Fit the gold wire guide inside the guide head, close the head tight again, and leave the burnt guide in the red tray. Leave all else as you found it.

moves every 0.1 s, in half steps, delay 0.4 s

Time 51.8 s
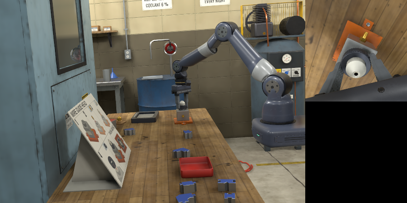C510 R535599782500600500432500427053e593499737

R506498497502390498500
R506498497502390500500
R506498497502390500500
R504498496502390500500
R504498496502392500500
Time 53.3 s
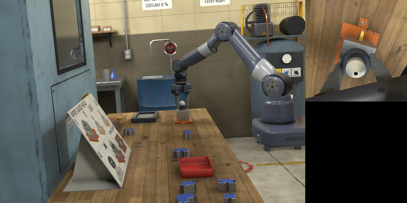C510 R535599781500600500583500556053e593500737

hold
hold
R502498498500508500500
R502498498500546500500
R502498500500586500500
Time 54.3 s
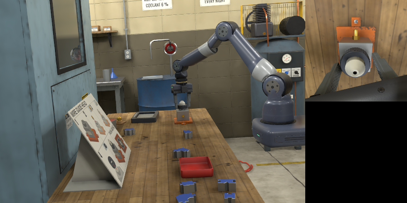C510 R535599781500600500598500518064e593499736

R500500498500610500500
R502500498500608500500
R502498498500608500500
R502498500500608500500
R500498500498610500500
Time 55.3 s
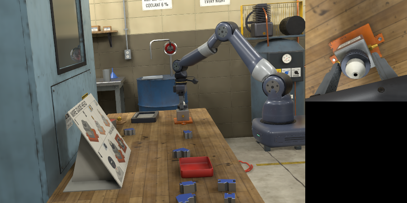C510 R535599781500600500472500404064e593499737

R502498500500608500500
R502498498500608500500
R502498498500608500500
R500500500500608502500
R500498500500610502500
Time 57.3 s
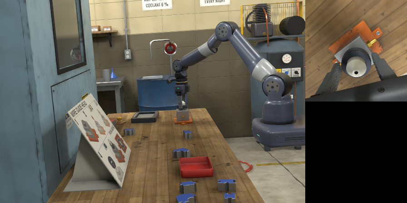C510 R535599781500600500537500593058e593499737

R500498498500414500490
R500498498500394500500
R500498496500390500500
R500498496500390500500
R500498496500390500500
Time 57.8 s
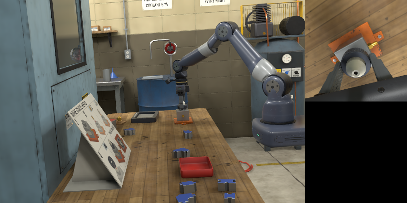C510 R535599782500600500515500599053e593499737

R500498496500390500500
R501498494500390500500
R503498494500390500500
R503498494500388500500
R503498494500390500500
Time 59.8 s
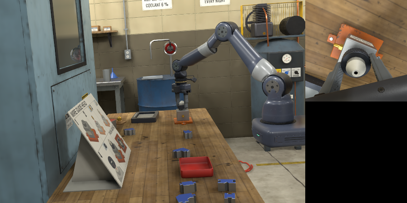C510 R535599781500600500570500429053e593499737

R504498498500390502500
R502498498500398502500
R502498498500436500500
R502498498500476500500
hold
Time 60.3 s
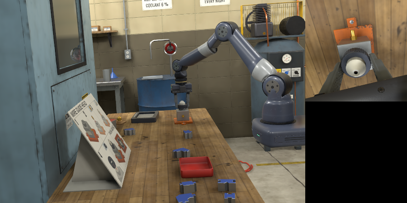C510 R535598781500600500597500522053e593499736

hold
R502498498500500500511
hold
hold
hold
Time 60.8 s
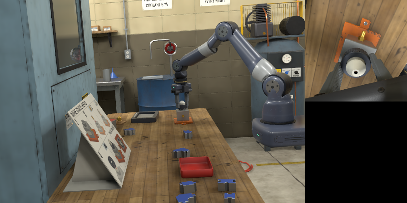C510 R535598781500600500582500557053e593499736

R502500500500508502500
R502500500500544502500
R502498500500586500500
R500498498500604500500
R500500498500608500500
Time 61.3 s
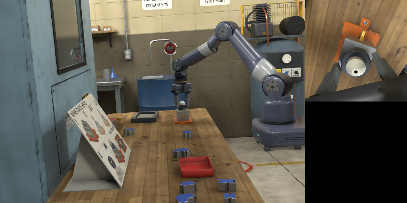C510 R535598781500600500582500557064e593499736

R502500498498610500500
R502498500498608500500
R502498500500608500500
R502498500500610500500
R500498498500608500500
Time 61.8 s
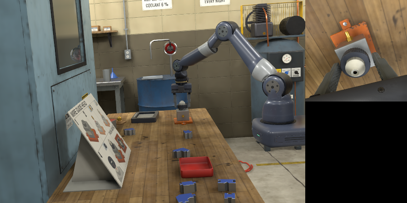C510 R535599781500600500597500478064e593499736

R500498498500608500500
R502500498498608500500
R502500500498608500500
R502500500500608500500
R500498500500608500500
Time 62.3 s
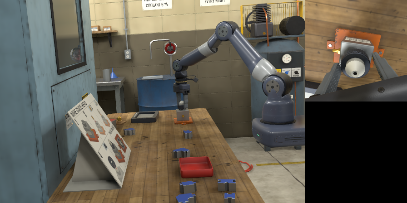C510 R535598781500600501532501405064e593499736

R500498498500608500500
R502498500500610500500
R502498500500608500500
R502498500500610500500
R500500498500610502500
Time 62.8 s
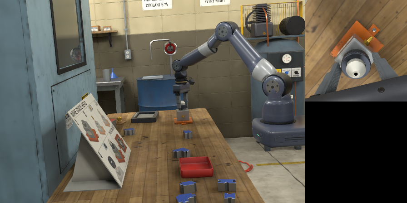C510 R535598781500600500437500423064e593499736

R500498498500608502500
R502498498500608500500
R502498500498608500500
R502500500500608500500
R502500500500608500500
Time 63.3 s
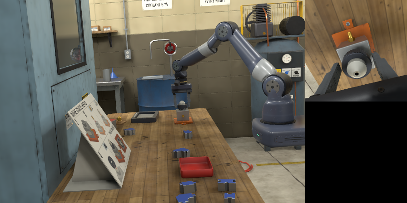C510 R535599781500600500401500513064e593499736

R500498498500608500500
R500498500500608500500
R502498500500608500500
R502498498500600500500
R502498498500564500500
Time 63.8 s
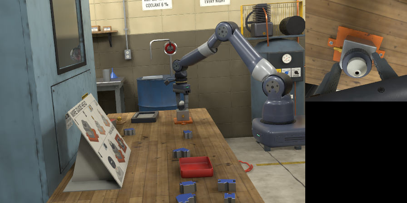C510 R535599781500600500459500591064e593499737

R500500498500524500500
hold
R502498500500500500460
R502498500500500500460
R502498500500500500460
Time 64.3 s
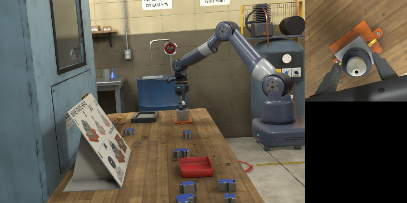C510 R535598781500600500536500593064e593499736

R500498498500498502460
R500498498500492502490
R500498498500454500490
R500498498500414500490
R500498498500394500500
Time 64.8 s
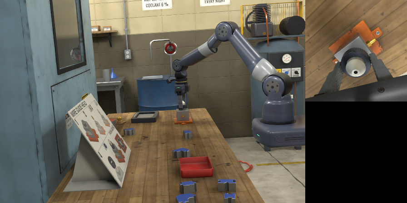C510 R535598781500600500537500593054e593499737

R500498496500390500500
R500498496500390500500
R500498496500390500500
R500498496500388502500
R501498494500390502500
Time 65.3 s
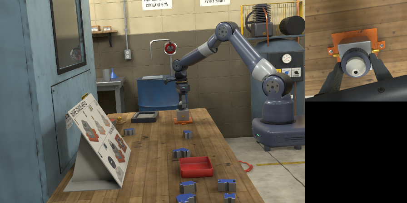C510 R535598782500600500475500597054e593499737

R503498494500390502500
R503498494500388502500
R503498494500388502500
R503498494500390502500
R503498494500392500500
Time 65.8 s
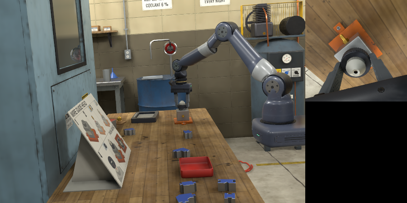C510 R535598782501600500405501530054e593499737

R505498494500390500500
R505498494500390500500
R505498494500390500500
R505498494500390498500
R507498495500390498500
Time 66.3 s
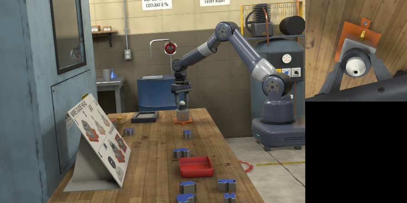C510 R535598782500600501425500434054e593499737

R506498497500392498500
R506498497500392498500
R506498497502390498500
R506498499502388500500
R506498499502390500500
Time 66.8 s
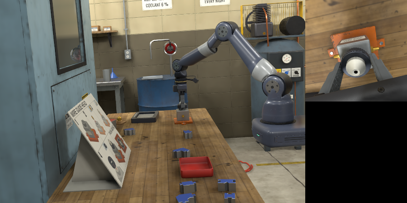C510 R534598782500600500517500401054e593499736

R504498498502392500500
R504498498502390500500
R504498498502388500500
R504498498500390500500
R502498498500398500500
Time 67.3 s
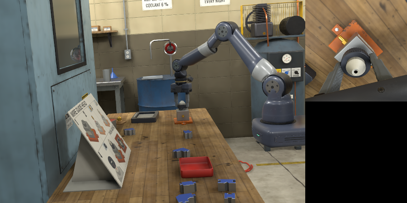C510 R535598781500600500592500462054e593499736

R502498498500436500500
hold
hold
hold
R502498498500500500511
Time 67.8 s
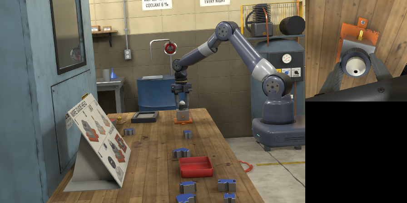C510 R535598781500600500584500554054e593499736

hold
hold
hold
R500500500500524500500
R500500500500566500500
R502500500500596500500
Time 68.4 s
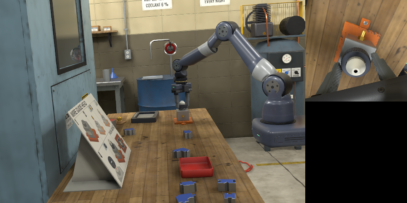C510 R535598781500600500582500558065e593499736

R502498500500604500500
R502498500500606500500
R502498500500608500500
R502498498500606500500
R502498498500606500500
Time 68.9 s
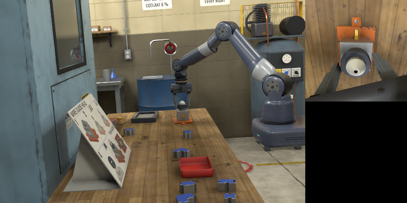C510 R535598781500600500598500519065e593499736

R500500498500606500500
R500500500500606500500
R500498500500606500500
R502498500500608500500
R502498498500606500500
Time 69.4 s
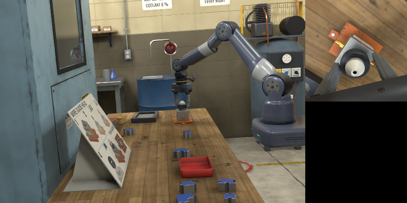C510 R535598781500600500570500429065e593499736

R502500498500606502500
R502498498500582502460
R502498500500540500460
R502498500500510500460
R500500500500500500460
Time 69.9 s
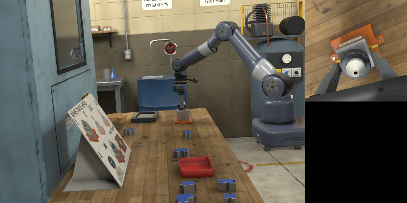C510 R535598781501600500478500402065e593499736

R500500498500498500490
R500500498500500500490
R500500498500476500490
R500500498500434500500
R500500498500404500500
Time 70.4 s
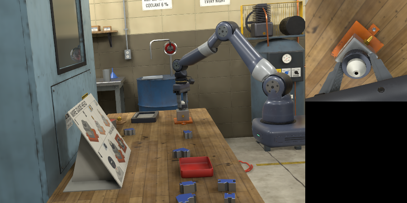C510 R535598781500600500443501418053e593499736

R500500498500394500500
R500498498500390500500
R500498496500392500500
R500498496500392500500
R500496496500392500500
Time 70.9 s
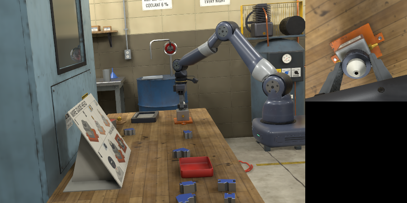C510 R535598782500600500491500400053e593499736

R500496496500392500500
R501496494500392500500
R501494494500392500500
R503494494500392500500
R503492494500392500500
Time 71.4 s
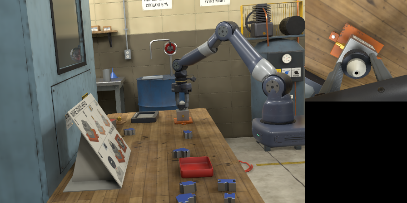C510 R535598782500600500579500438053e593499736

R503492494500392500500
R503492494500416500500
R502496496500458500500
hold
R502498498500498500500
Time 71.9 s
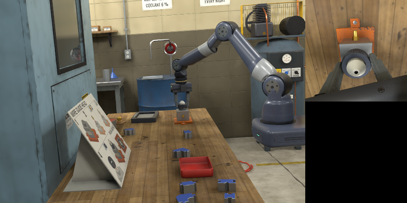C510 R535597782500600500595500532053e593499736

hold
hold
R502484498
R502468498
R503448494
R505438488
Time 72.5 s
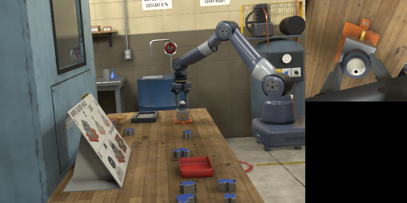C510 R535597781500600500582500558053e593499736

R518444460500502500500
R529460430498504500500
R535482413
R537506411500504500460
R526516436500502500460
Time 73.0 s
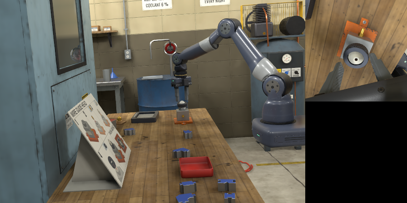C510 R535587780500600501582500558054e596495733

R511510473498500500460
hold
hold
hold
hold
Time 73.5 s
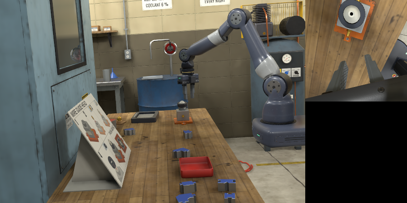C510 R544584761499600501583500555032e606485721

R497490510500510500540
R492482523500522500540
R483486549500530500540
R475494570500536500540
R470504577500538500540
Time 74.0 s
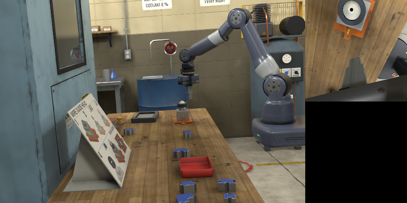C510 R544585760500600500583500555000e606485721

R473514574500536500540
R481522552500532500540
R491524527502526500500
R497514510502516500500
hold
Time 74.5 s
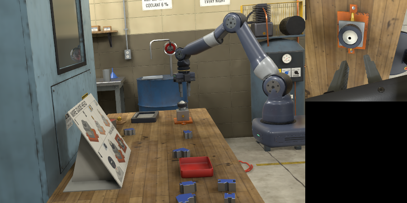C510 R538583774500600500595500530037e600491729

hold
hold
R500510496506500501496
R500522496512500501500
R500530498516498502500
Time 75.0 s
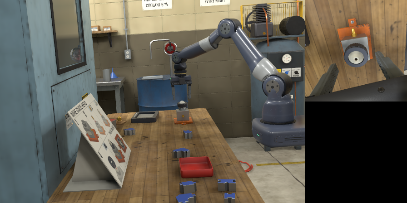C510 R535587781500600500599500511077e596496734

R502532502516498502500
R502528502510500501500
R502520500
R502510498
hold
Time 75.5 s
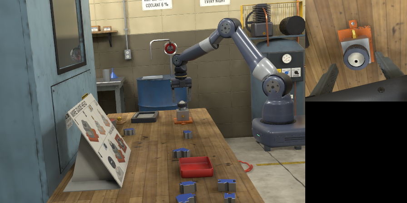C510 R535591781499600507599500511077e596495733

hold
R502498500500500502460
R502498500500500500460
R502498500500500500460
R500500498500500500460
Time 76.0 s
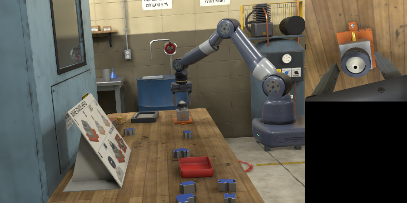C510 R535596781499599512599500511073e595496732

R500500498500500500490
R500500498500500500490
R502500500500500500490
hold
hold
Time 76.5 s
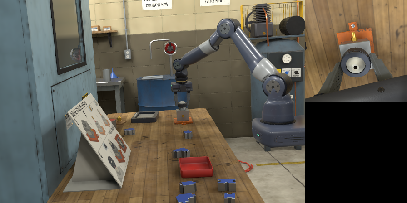C510 R535596781499599512599500511054e595496732

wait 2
R502484500
R502466498
R505442488
R511432471498500500500
R524446440496500500500
R537476411494500499500
R540504399492500499500
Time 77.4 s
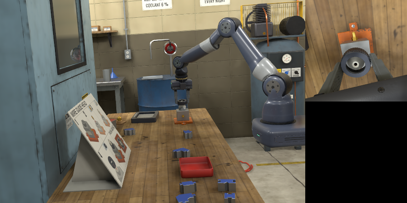C510 R535592781499599511599500511054e596495732

R540526403492500499500
R534554417492500499500
R529576430492500499500
R521594450492500499500
R513600467494500499500
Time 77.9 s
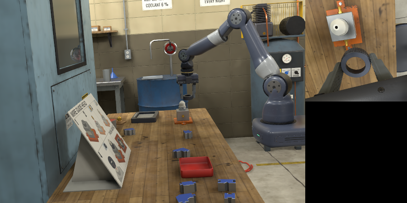C510 R543585761499600507599500511054e605485721

R508590485496500500500
R505574494
R504552498
R502532500500500500516
R502514500
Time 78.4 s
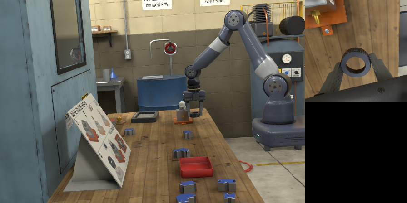C510 R549608747500600501599500512054e601487720

hold
hold
hold
hold
hold
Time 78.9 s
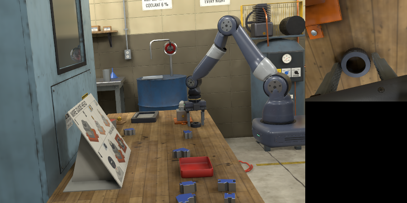C510 R549618747500600500599500512068e594493724

hold
R500500500
R500500502
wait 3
R502484500
R500464500
R500440502
R497422506
R492410519
